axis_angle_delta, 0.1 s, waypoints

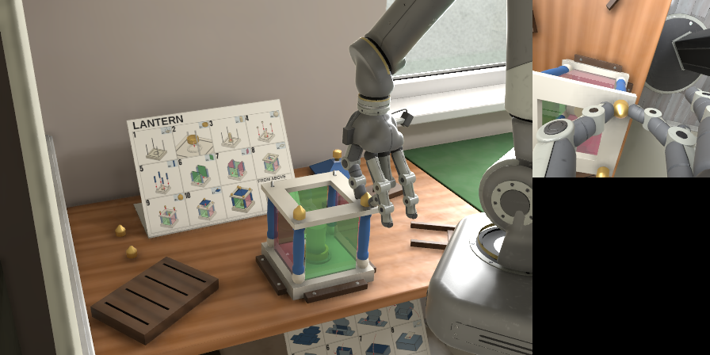R 360 -172 203, 0 0 -100, -85 52 0, 17, tips 0 -22 176, 30 94 176, 0 19 178, -30 94 176. Base. Camera 22 922 793, 41 -80 -44, -89 -45 -1

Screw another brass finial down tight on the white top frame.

position: -0.1 0.0 0.1; rotation: 0.00 0.00 1.00 2.5; gripper: 0.3; thumb: 0.0 0.1 -0.1; index: 0.0 0.0 0.0; middle: 0.0 -0.2 0.0; ring: 0.0 0.0 0.1
base: 0.0 0.0 0.0
